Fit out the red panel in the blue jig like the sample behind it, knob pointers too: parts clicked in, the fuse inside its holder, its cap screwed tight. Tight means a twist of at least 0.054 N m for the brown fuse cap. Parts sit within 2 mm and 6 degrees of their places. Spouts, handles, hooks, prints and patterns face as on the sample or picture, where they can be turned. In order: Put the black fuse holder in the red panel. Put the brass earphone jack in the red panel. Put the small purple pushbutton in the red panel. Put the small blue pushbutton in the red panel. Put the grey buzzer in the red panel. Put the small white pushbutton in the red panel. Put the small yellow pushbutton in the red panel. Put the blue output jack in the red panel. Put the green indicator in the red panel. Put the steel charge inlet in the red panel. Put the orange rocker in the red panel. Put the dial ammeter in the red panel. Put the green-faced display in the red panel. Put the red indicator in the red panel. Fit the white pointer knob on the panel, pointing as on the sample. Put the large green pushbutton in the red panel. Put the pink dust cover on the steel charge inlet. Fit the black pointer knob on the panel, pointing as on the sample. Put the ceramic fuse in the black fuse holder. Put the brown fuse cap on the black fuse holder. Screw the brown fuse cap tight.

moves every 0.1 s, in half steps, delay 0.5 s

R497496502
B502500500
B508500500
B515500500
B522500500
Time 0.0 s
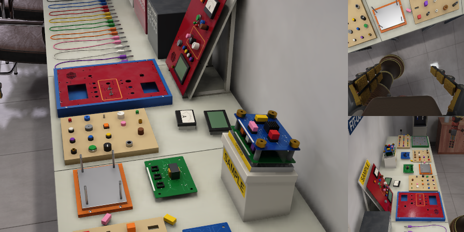C532 R395651492500600500498500400132e340506539

B528500500
R501498502 B533500500
B536500500
B537500500
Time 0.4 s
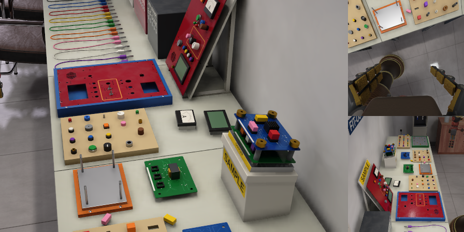C532 R397650492501600500498500400132e343506539

B536500500
B534500499
B529499499
B524499500
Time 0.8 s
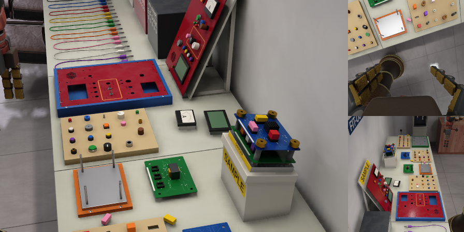C532 R410651491500600500498500400132e353506538

B517500500
B510500500
hold
hold
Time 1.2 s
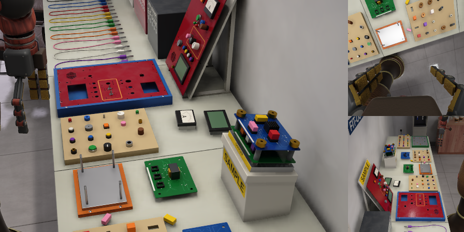C532 R426651491500600500498500400132e371505538

hold
hold
hold
hold
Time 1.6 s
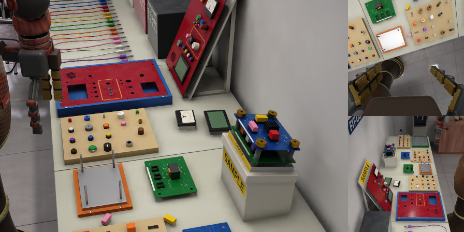C532 R431651490500600500498500400132e376505538

hold
hold
hold
R497504517499500498460
